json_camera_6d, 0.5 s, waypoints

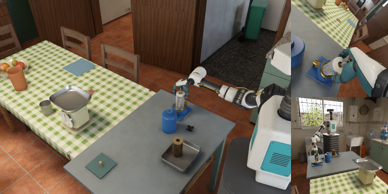R 232 -15 1754, 3 78 63, -82 -34 47, 67, tips 15 6 124, 24 88 125, 6 87 125, -10 40 65, -21 39 58. Base. Camera 1258, -3 -78 -63
{"arm": {"position": [0.232, -0.015, 1.754], "rotation": [-0.576, 0.530, -0.622, -0.817, -0.341, 0.466], "gripper": 0.067, "thumb": [0.015, 0.006, 0.124], "index": [0.024, 0.088, 0.125], "middle": [0.006, 0.087, 0.125], "ring": [-0.010, 0.040, 0.065], "little": [-0.021, 0.039, 0.058]}, "base": [0.000, 0.000, 0.000]}

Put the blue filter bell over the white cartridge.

{"arm": {"position": [0.231, -0.028, 1.743], "rotation": [-0.576, 0.529, -0.623, -0.816, -0.341, 0.466], "gripper": 0.058, "thumb": [0.015, 0.011, 0.124], "index": [0.024, 0.085, 0.125], "middle": [0.006, 0.085, 0.125], "ring": [-0.010, 0.040, 0.066], "little": [-0.022, 0.039, 0.060]}, "base": [0.000, 0.000, 0.000]}
